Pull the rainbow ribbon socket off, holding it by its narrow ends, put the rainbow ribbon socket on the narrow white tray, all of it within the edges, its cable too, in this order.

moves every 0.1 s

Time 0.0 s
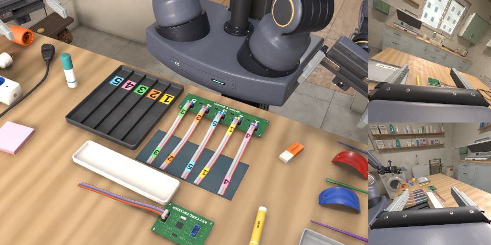C545 R425604425567507426426503433110e430548508 L561606368439507421424467556110e590530444

R501499501 L501499501
R506501494501499502500
R514505484504498506491
R522509472507497510500
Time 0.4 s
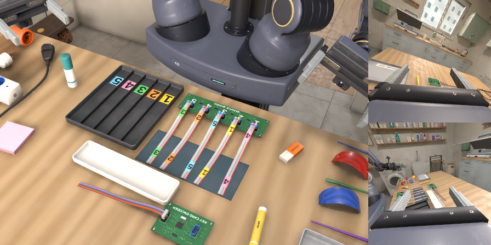C545 R429606420568514428427502432101e431548507 L561606368439507421424467556110e589530444

R528512465509496512488
R531513460510495513500
R532514460510495514488
R531514461510496514500
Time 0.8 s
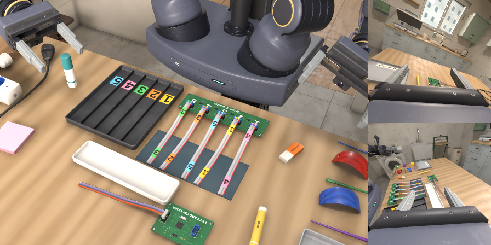C545 R442612402568538437433498426077e435546497 L561606368439507421424467556110e589530444

R531515461510496514487
R530516461510496514500
R530516462510496514488
R531516462510496514500
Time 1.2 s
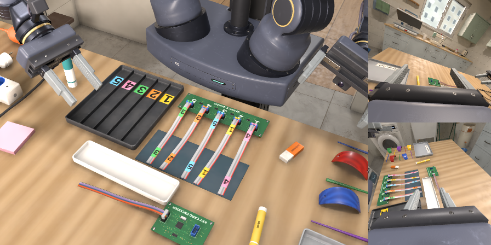C545 R456619384561561450439497421052e441547482 L561606368439507421424467556110e589530444

R530516463510496514488
R530518463510495514500
R530519463510495514493
R529521465509496514500
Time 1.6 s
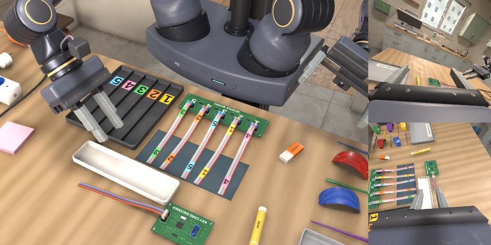C545 R469628367550579465445497416032e454552462 L561606368439507421424467556110e589530444

R530522466509496514500
R528525469510496514500
R528529470510495514500
R522527478507496510500
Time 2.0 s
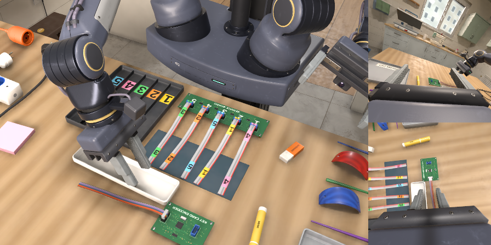C545 R481640353534592481452500412032e470567442 L561606368439507421424467556110e589530444

R515521488503498505500
R507511495 L499499502
hold
hold
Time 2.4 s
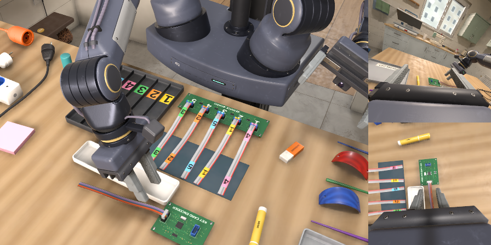C545 R484644351532593483453500412032e475575437 L561606368439507421424467556110e589530444

R500499501500500500500
hold
R501500501
R503505499
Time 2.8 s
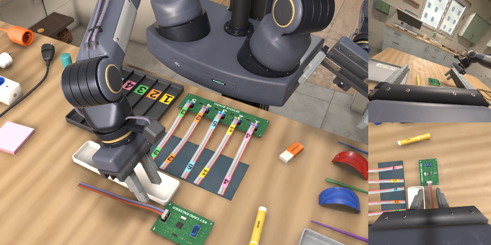C545 R485645350532593483453500412032e475575437 L561606368439507421424467556110e590530444

R507512498
R510518496
R511521496
R509521497
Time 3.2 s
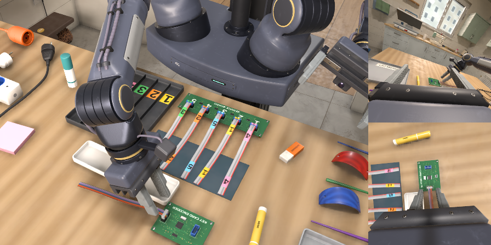C545 R489653348532593483453500412032e477580435 L561606368439507421424467556110e590530444

R507518498
R504512499
R501508500
hold
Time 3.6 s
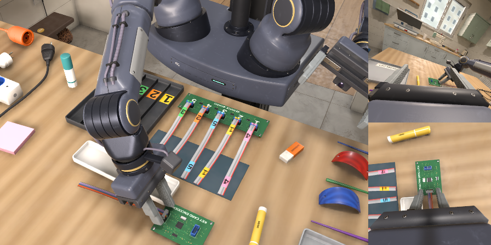C545 R490659347532593483453500412032e478584433 L561606368439507421424467556110e589530444

hold
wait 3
R500499502
R500498502
R500498502
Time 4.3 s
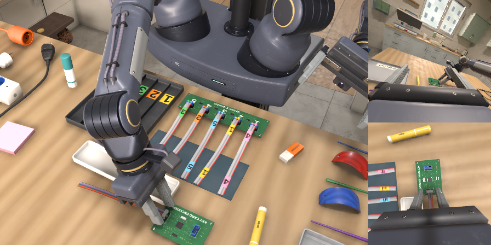C545 R490659348532593483453500412032e478584433 L561606368439507421424467556110e589530444

hold
hold
R500499501500500500468
hold
hold
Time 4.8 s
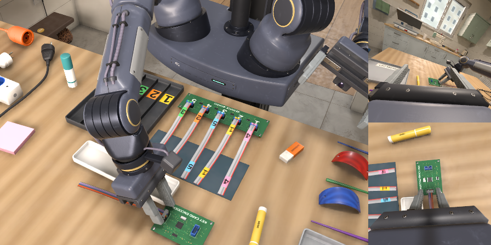C545 R490659348532593483453500412032e478584433 L561606368439507421424467556110e589530444

hold
hold
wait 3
R500496502
R500494502
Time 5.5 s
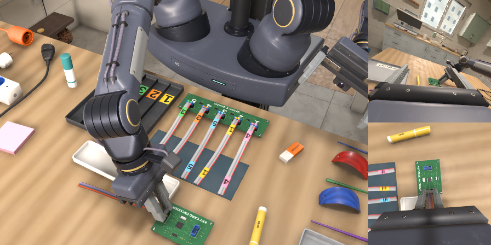C545 R490659347531593483453500412016e478584433 L561606368439507421424467556110e589530444

R500490502
R500486502500500500500
R500479502
R500475502
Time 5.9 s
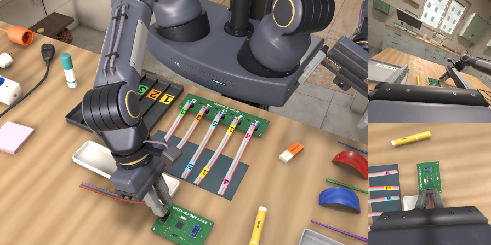C545 R490653348531593483453500412016e478582434 L561606368439507421424467556110e589530444

R500486502
hold
hold
hold
